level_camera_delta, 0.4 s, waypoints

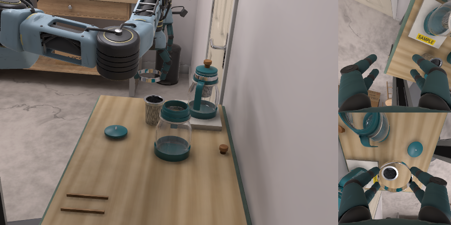R -27 416 1064, 1 100 0, -100 1 -6, 62, tips 19 -38 131, 19 40 131, -19 41 131, -19 -40 131. L -1 401 1310, 0 100 0, 32 0 -95, 72, tips 19 44 131, 19 -44 131, -19 -44 131, -19 44 131. Base. Camera 1474, 3 46 89, 100 -7 0

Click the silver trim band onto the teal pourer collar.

R569510393499505500485t499510499i500482498m500483498r500515498 L500500500500500500499i500500500m500500500r500500500 B500500500
